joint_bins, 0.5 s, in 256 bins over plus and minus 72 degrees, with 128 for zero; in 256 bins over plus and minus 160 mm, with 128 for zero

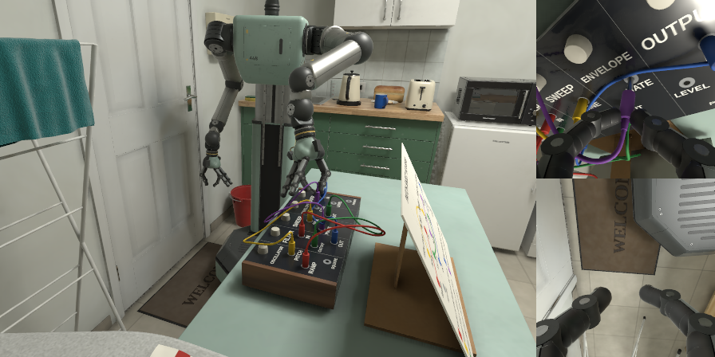R joints -56 1 7 106 -8 -43 -87, 87 -275 630, 12 -5 -99, 1 100 -5, 25, tips 0 -22 145, 23 102 129, 0 20 147, -23 102 129. L joints 87 25 -109 66 -66 -22 83, 713 302 917, 36 28 -89, -66 75 -2, 6, tips 0 13 144, 23 -95 136, 0 -11 146, -23 -95 136. Torso joints 808. Base. Camera 1573 343 1281, -91 -19 -36, -21 98 1

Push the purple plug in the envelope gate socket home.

128 128 128 128 128 128 128 51 128 128 128 128 128 128 128 128 128 128 128 128 127 128 128 127 129 128 127 0 128 128 128 128 132 131 128 128 128 128 136 133 128 128 128 128
